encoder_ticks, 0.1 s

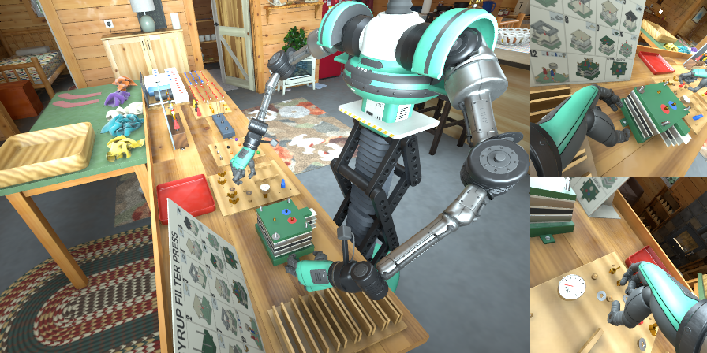R joints 39 56 -77 100 28 -36 46, 442 -201 52, 0 0 -100, 94 34 0, 20, tips 17 22 107, 17 71 108, 6 44 74, -10 40 66, -22 39 59. L joints 37 51 -64 59 141 -53 -30, 449 246 87, -35 -75 -56, -94 30 17, 45, tips 15 -17 124, 24 -77 125, 7 -77 125, -10 -40 66, -21 -40 59. Torso joints 438. Base. Camera 735 661 719, -33 -74 -58, -90 44 -5
2496,2691,1170,3183,2367,1642,2573,20,17,22,107,17,71,108,6,44,74,-10,40,66,-22,39,59,2467,2633,1315,2724,3651,1442,1705,45,15,-17,124,24,-77,125,7,-77,125,-10,-40,66,-21,-40,59,438,0,0,2048

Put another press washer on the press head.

2487,2677,1171,3169,2353,1647,2580,20,16,23,107,17,72,107,6,44,74,-10,39,65,-21,39,59,2467,2633,1315,2723,3651,1441,1705,45,15,-17,124,24,-77,125,7,-76,125,-10,-40,66,-22,-40,59,438,0,0,2048
